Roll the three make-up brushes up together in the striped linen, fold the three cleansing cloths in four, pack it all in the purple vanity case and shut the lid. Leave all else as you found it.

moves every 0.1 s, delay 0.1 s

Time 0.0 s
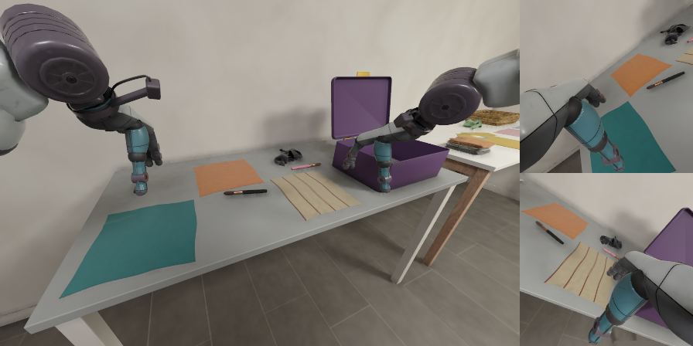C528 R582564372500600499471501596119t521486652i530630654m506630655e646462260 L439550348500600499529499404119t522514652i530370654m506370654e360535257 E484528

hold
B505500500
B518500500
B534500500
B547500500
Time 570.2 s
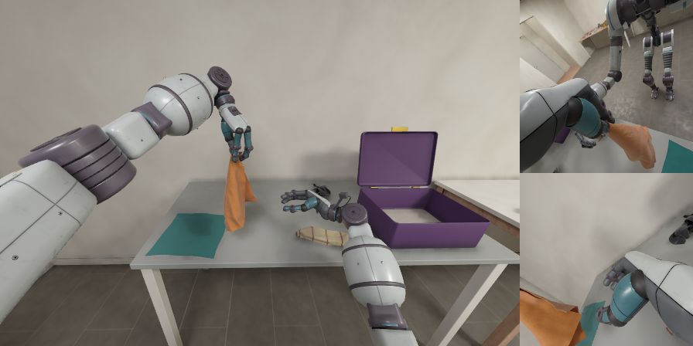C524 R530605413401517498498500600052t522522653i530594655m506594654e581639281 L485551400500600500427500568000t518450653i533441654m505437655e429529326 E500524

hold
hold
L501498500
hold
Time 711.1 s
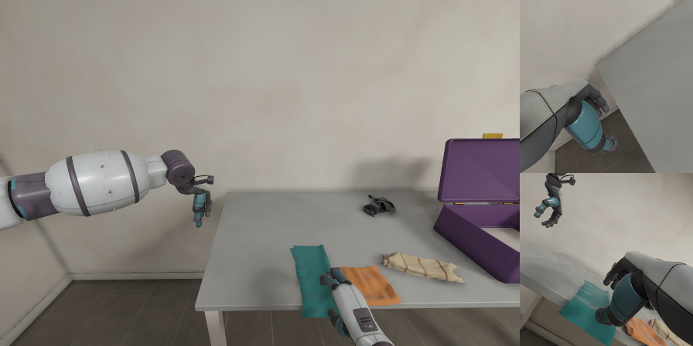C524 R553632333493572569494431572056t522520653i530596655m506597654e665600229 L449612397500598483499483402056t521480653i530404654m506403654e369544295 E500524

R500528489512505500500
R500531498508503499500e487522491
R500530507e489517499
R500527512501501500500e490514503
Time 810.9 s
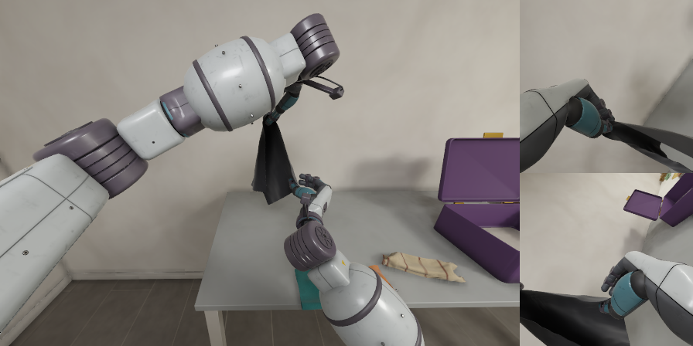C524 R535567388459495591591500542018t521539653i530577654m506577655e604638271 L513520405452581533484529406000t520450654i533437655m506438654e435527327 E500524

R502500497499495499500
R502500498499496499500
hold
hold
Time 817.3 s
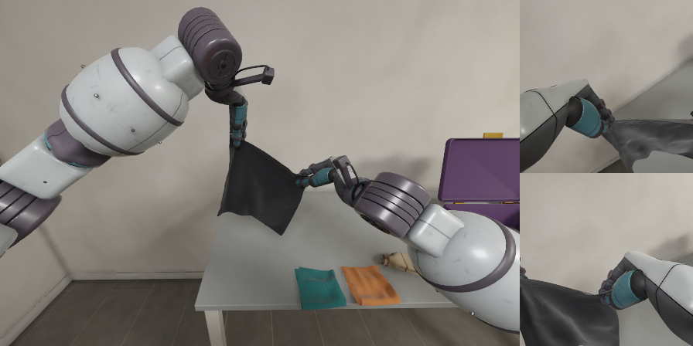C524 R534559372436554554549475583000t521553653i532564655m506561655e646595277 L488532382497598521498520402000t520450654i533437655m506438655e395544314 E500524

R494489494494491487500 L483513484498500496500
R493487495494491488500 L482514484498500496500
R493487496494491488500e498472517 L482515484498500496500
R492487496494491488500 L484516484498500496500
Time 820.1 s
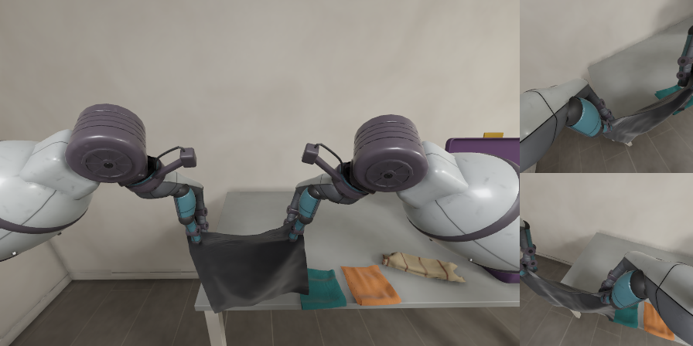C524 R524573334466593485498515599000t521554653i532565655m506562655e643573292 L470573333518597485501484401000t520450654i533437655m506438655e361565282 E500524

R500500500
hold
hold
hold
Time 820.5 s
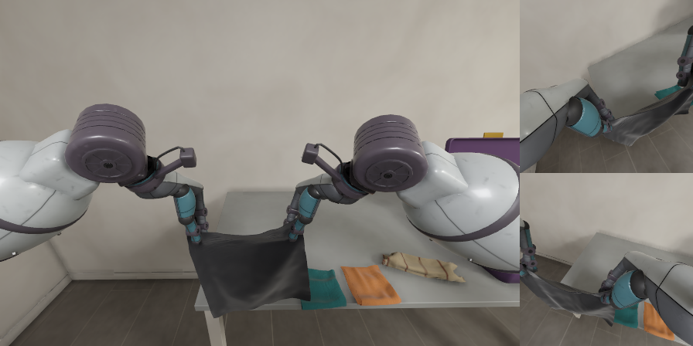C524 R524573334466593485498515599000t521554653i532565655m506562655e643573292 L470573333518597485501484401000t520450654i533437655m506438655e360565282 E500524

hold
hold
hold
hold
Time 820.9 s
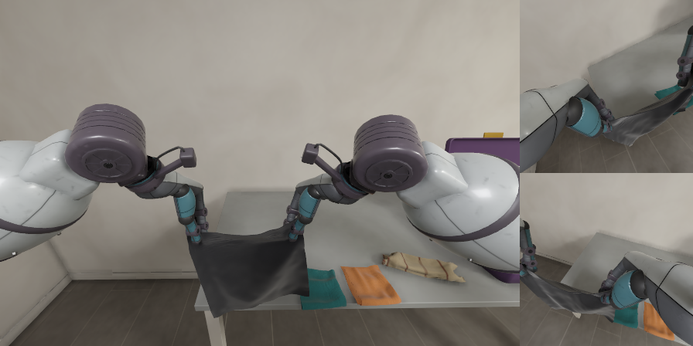C524 R524573334466593485498515599000t521554653i532565655m506562655e643573292 L470573333518597485501484401000t520450654i533437655m506438655e360565282 E500524

hold
hold
hold
hold
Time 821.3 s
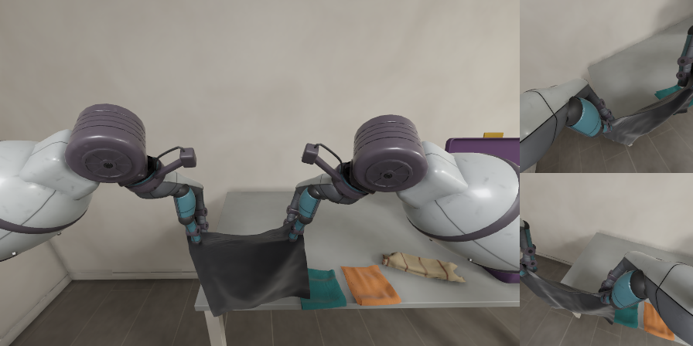C524 R524573334466593485498515599000t521554653i532565655m506562655e643573292 L470573333518597485501484401000t520450654i533437655m506438655e361565282 E500524

hold
hold
hold
hold
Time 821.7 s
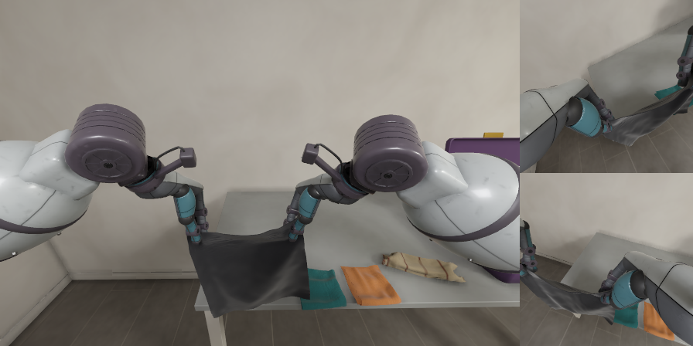C524 R524573334466593485498515599000t521554653i532565655m506562655e643573292 L470573333518597485501484401000t520450654i533437655m506438655e361565282 E500524

hold
hold
hold
hold
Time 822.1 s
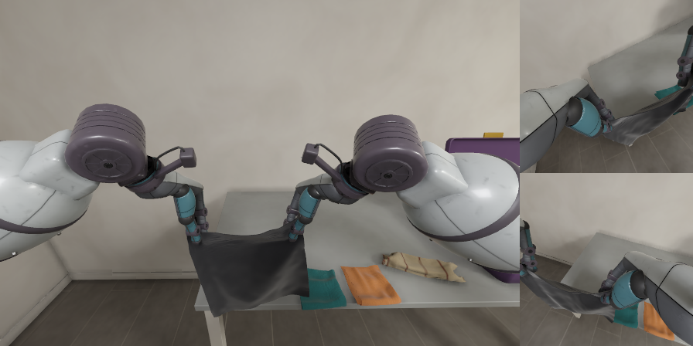C524 R524573334466593485498515599000t521554653i532565655m506562655e643573292 L470573333518597485501484401000t520450654i533437655m506438655e361565282 E500524

hold
hold
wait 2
R497503499499500500500 L497500499
R494507499499500501500 L493500499499499501500
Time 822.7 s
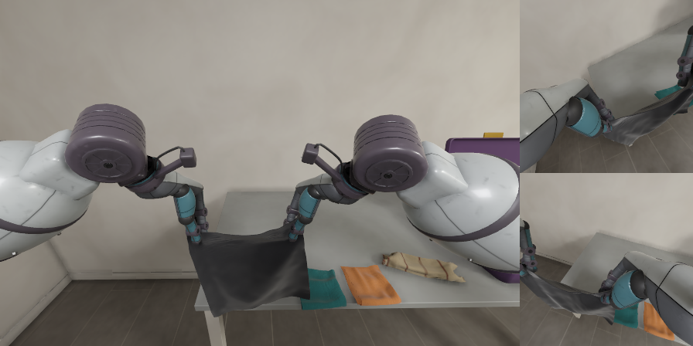C524 R524573334466593485498515599000t521554653i532565655m506562655e643573292 L470573333518597485501484401000t520450654i533437655m506438655e361565282 E500524

R491511498499501503500 L488500498
R490514498498501503500 L487501498498500500500
R490516498498501503500 L487504497
R489517498498501504500 L487506498498500500500
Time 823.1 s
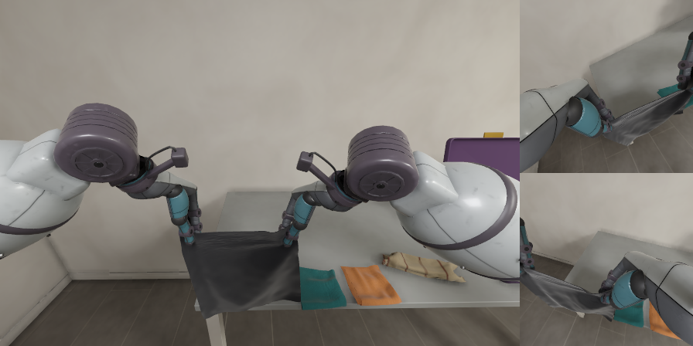C524 R521577333463591483498517598000t521554653i532565655m506562655e642576292 L466573332517597483502483402000t520450654i533437655m506438655e358565279 E500524

R490517498498500504500 L489507499
R491517499499500503500 L490509499498499500500
R492516500499501503500e500508496 L491511499
R493516499499501503500e500509495 L491513500499500501500
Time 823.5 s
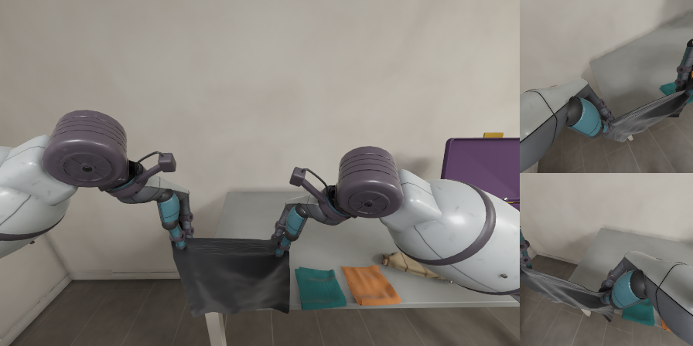C524 R516584332458589481498520598000t521554653i532565655m506562655e641582291 L461576331518597481502480402000t520450654i533437655m506438655e354566274 E500524

R494518500499501502500e499511495 L492516500
R494521499e498512496 L493520500499500500500
R494520500 L494521500
R495519501 L494519500
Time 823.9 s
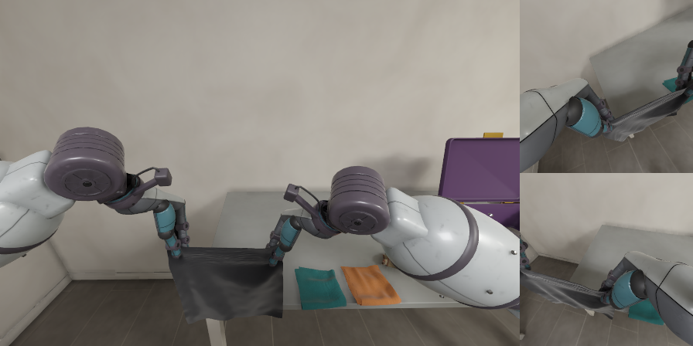C524 R513592332455587480499521598000t521554653i532565655m506562655e640586289 L457583331517596480502479402000t520450654i533437655m506438655e352567269 E500524

R497515503499500500500 L496514503
R498510506498500500500 L497510507499500500500
R499506512498500500500 L498507513498500500500
R500506518498500500500 L499505519497500500500
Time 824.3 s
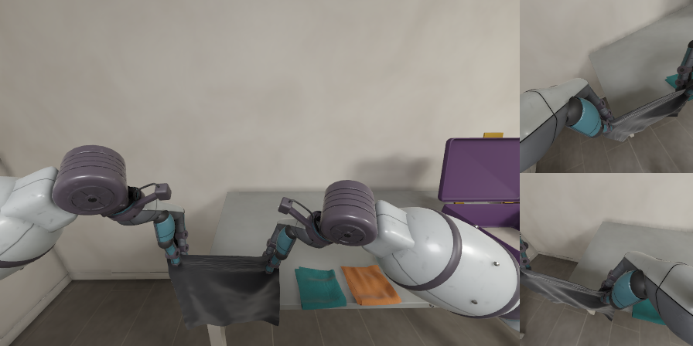C524 R511598333455587479499523597000t521554653i532565655m506562655e639590288 L456590332517596479502478402000t520450654i533437655m506438655e350569266 E500524

R501505522498500500500 L500505523497500500500e508502513
R501504523497500500500 L501505525498500500500
R501504523 L501504525498500500500
R501505522498500500500 L500505523498500500500
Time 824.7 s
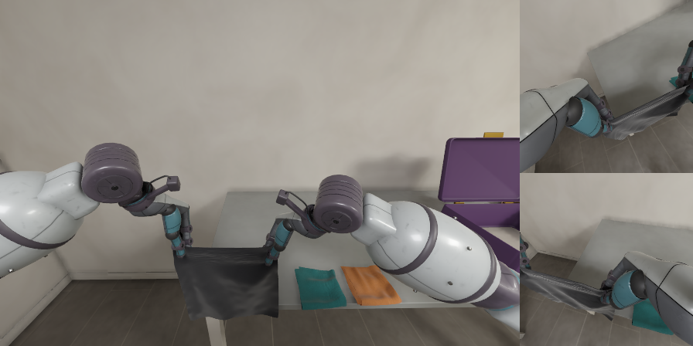C524 R511600341455586476498526596000t521554653i532565655m506562655e637590290 L455592341517595475502474403000t520450654i533437655m506438655e354571270 E500524

R501506520498500500500 L500506521498500500500
R500507518498500500500 L500507520498500500500
R500507517498501500500 L499507520498500500500
R500507516498501500500e496499504 L499507519
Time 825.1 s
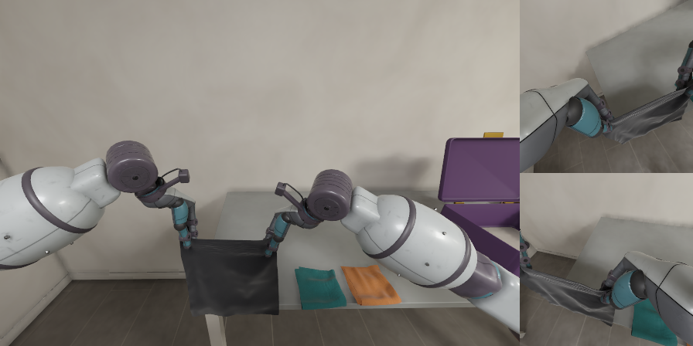C524 R511603350455585473498530595000t521554653i532565655m506562655e634591293 L455594350517594471502470405000t520450654i533437655m506438655e358573276 E500524

R501507517498500500500 L499507519499499500500
R501507517498500500500 L500508519498499500500
R500508516498500500500 L500509519498500500500
R500509516498500500500 L500509519498500500500
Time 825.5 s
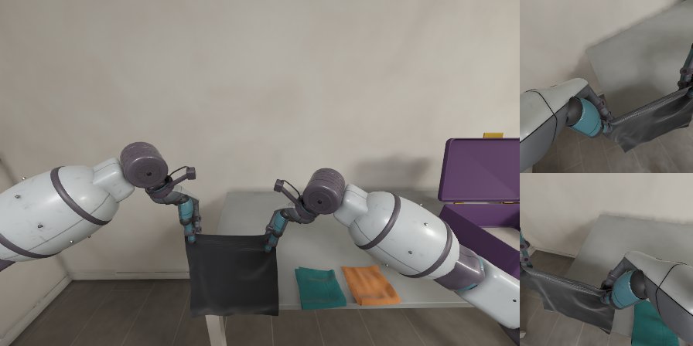C524 R511606357455584470498533594000t521554653i532565655m506562655e631591295 L455598358518593468502467406000t520450654i533437655m506438655e362575280 E500524

R500509517 L500508519498500500500
R501508517498501500500 L499509519498500500500
R501508517 L500509518
R500508517498500500500 L500509518499500500500e508500509
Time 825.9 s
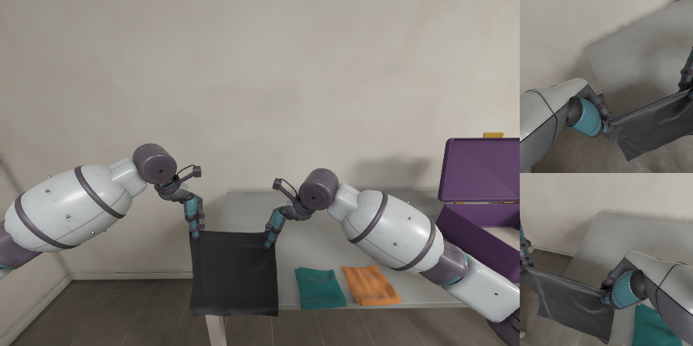C524 R511610364455583467498536593000t521554653i532565655m506562655e628592297 L455602366518592465502464407000t520450654i533437655m506438655e366576285 E500524

R500509516 L499509518498500500500
R500509517499500500500 L499509518
R500510517499500500500 L500511517499500500500
R501509517 L499510518
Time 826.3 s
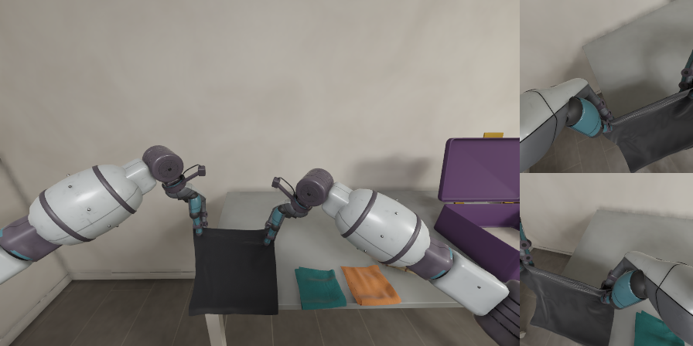C524 R511613371455582465498538592000t521554653i532565655m506562655e625593299 L455606374518591462502461408000t520450654i533437655m506438655e369577289 E500524

R501510516499501499500 L500510518499500500500
R500510516 L499510518
R500511516499500500500e493498506 L499511517
R501511516499500500500 L499511517499500500500
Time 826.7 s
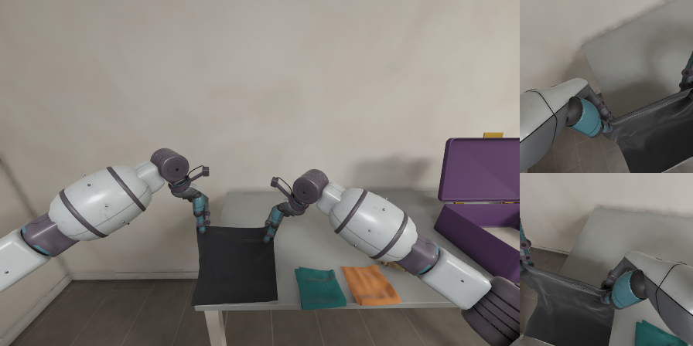C524 R511617378456582464499540592000t521554653i532565655m506562655e621594301 L455610381518590461502460408000t520450654i533437655m506438655e374579292 E500524

R501510516499500500500 L500511517
R500511516499500500500 L500511517499500501500
R500511515 L499511515
R501510513499500500500 L499509513500500500500
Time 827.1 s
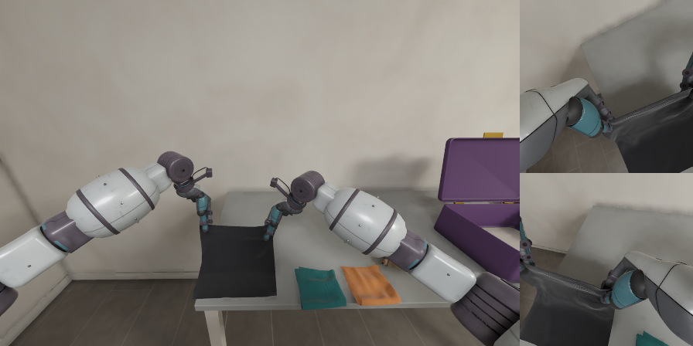C524 R511622385456581462498542591000t521554653i532565655m506562655e618594303 L454615388518589459502458409000t520450654i533437655m506438655e378580296 E500524

R501507510 L500507510
R500504507 L500504507500500500500
R500502504 L500502504
hold
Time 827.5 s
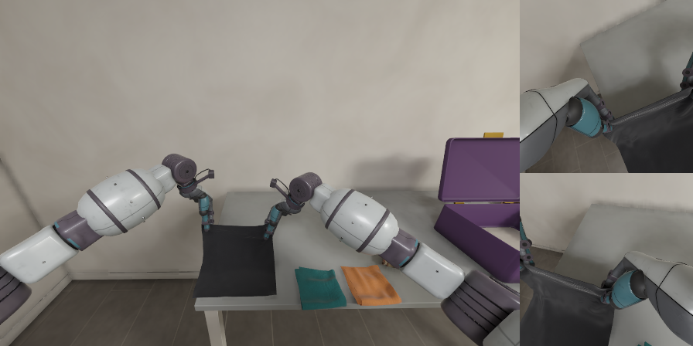C524 R511625389456581461498543590000t521554653i532565655m506562655e615595305 L454618393518589458502457410000t520450654i533437655m506438655e381581298 E500524

hold
hold
hold
R500499498502500499500 L500499497502500500500
R500498496505500498500 L500497493505500500500e489498492
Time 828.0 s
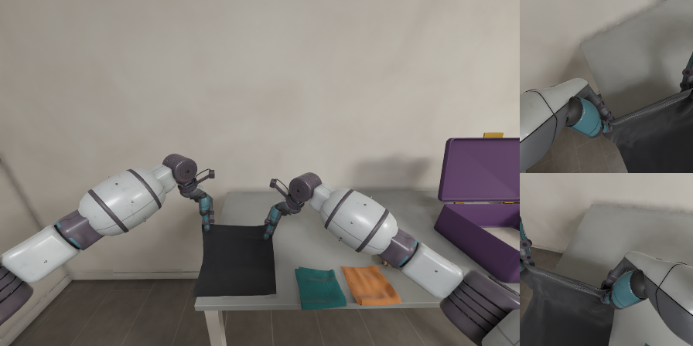C524 R511625389456581461498542591000t521554653i532565655m506562655e615595305 L454618393518589459502458409000t520450654i533437655m506438655e382581298 E500524

R499497493508500498500 L500494489508500501500
R499496492511499497500 L501492486511500501500
R499496490511499497500 L502494484512500500500
R500496490511499497500 L501495483511501500500
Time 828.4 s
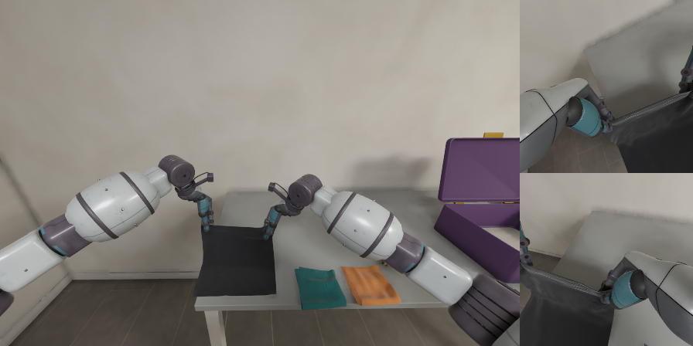C524 R510625388458586470499532595000t521554653i532565655m506562655e618595303 L455616390516594469502468405000t520450654i533437655m506438655e376581293 E500524

R499497489511499498500 L500496483511501500500
R500497489512500499500 L501498483511500500500
R501498488512500499500 L501498482511500500500
R500498487511500500500e514503487 L501498480511500500500
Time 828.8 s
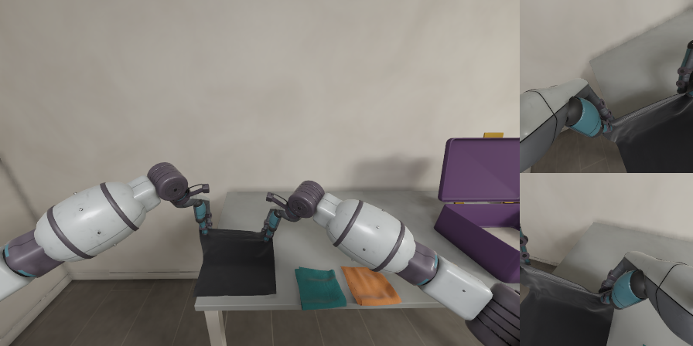C524 R511623384461591485499516599000t521554653i532565655m506562655e623597298 L455615383516598485502485401000t520450654i533437655m506438655e368582284 E500524

R500499486511500500500 L500499480511500500500
R500500485512500500500 L500500481511500500500
R500501486512500500500 L500501481512500500500
R500501487511500500500 L500501482512500500500e484500476
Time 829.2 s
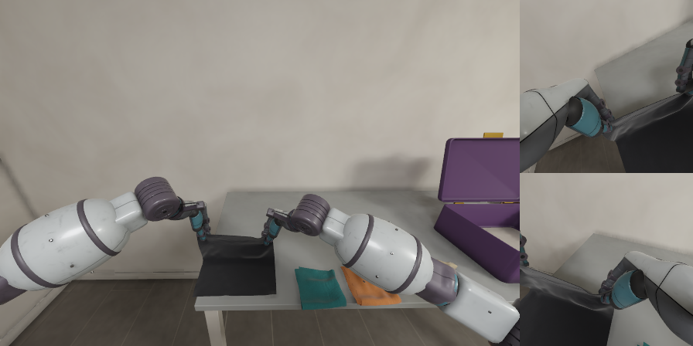C524 R511623379461592501499498600000t521554653i532565655m506562655e629599292 L456614376515599502502502400000t520450654i533437655m506438655e361584275 E500524

R500502487511500500500 L501504482511500500500
R501503486512499500500 L501505482511500500500
R501505486512499500500 L500507482511500500500
R501505487512500500500 L500506483512500500500
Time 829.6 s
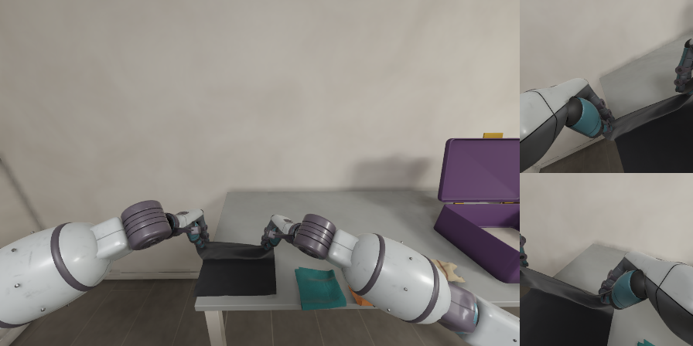C524 R511623374461591517499481598000t521554653i532564655m506562655e633604285 L456616369515597519502519402000t520450654i533437655m506438655e355585265 E500524

R500505488512500500500 L500508483512500500500
R500506488512500500500e506513482 L500509483512500500500
R500506488512500500500e505513481 L500509484512500500500
R500507489512500500500e504515480 L500510485511501500500
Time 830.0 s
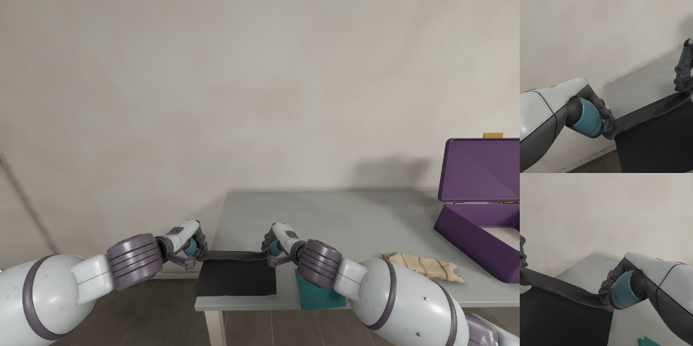C524 R511625369461586532498464593000t521554653i532564655m506562655e636609277 L456618362514592536502536407000t520450654i533437655m506438655e351588255 E500524

R500507489512500500500 L500511485511501500500
R501510489511500500500 L500514485512500500500
R500511490512500500500 L500515485512500500500
R500511490512500500500 L500517486512500500500e499511480
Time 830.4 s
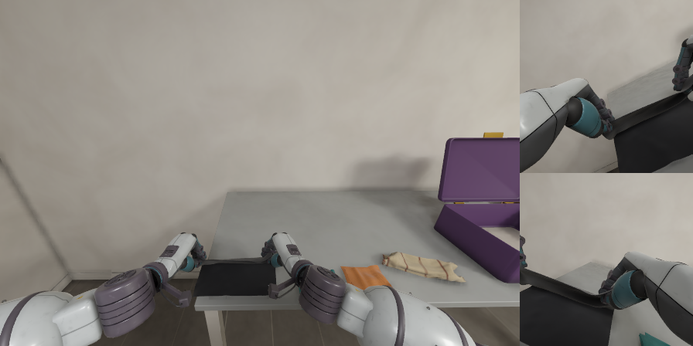C524 R511627365461580546498449586000t521554653i532564655m506562655e637615268 L456622357515585551501551414000t520450654i533437655m506438655e349592245 E500524

R500512490512501500500 L500518487512500500500
R500513491512502499500 L500520487511500500500
R500513492510502498500e494517480 L500521488510500500500
R500511493509502498500e495513484 L500520491509500500500
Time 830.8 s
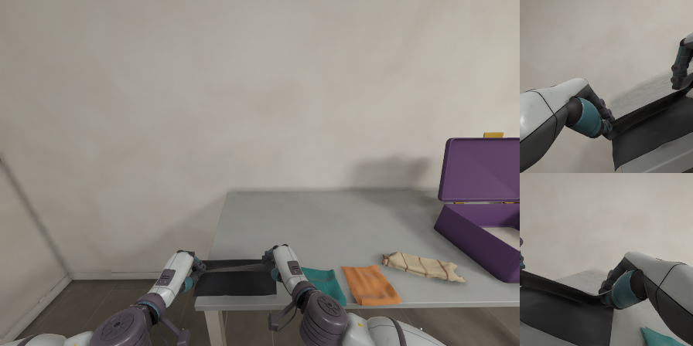C524 R511632361461570560499435576000t521554653i532564655m506562655e636624258 L456629351515575564501565424000t520450654i533437655m506438655e349597237 E500524

R499509495507502498500 L500517494507500500500
R499509496505501498500 L501514495505500500500
R500504498503501499500
L500503499
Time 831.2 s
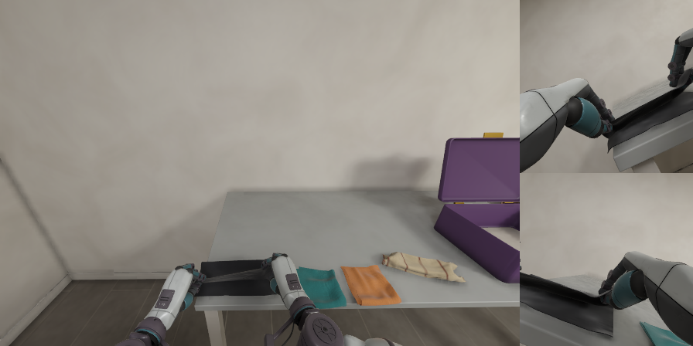C524 R511635359465565567499428569000t521554653i532564655m506562655e634629252 L457636348515568572501573431000t520450654i533437655m506438655e351602231 E500524

hold
hold
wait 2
R500500501
R501501501
